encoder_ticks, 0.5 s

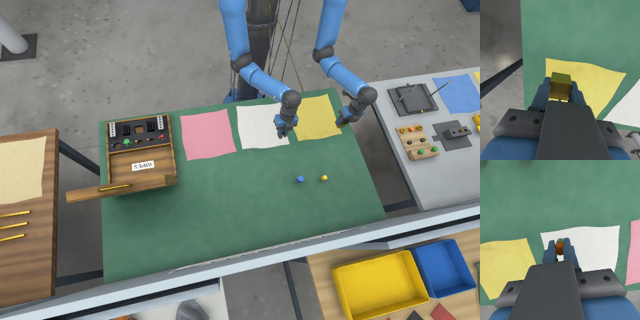R joints -27 11 100 -6 -100 25, 498 -22 118, 21 0 -98, 2 -100 0, 17. L joints 12 10 101 0 -111 -11, 479 299 106, 0 -1 -100, 1 -100 1, 38. Torso joints 801. Base. Camera 945 -394 1166, -32 13 -94, 20 98 7
1736,2178,3183,1985,906,2330,17,2182,2158,3195,2050,788,1923,38,801,0,0,2048

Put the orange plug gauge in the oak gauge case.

1738,2176,3187,1986,905,2329,0,2179,2158,3200,2049,785,1925,28,801,-18,-92,2048
